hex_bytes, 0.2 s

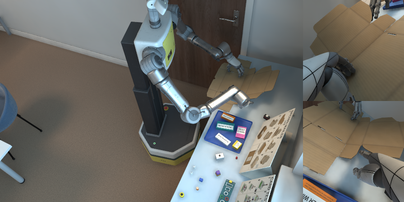R 343 1760 1165, -15 97 -21, 55 26 79, 59, tips 26 88 116, 37 158 100, 6 169 105, -25 160 101. L 367 1789 1547, 1 100 -1, -79 1 61, 78, tips 11 -3 133, 25 -97 135, 7 -97 135, -11 -99 131. Base. Camera 2587, -12 79 60, 99 15 0

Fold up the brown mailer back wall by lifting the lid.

8008008008008008006DF8008008008008008008008008008008008007FD7F9785800800800418800800800800800800800800800800800800800800800
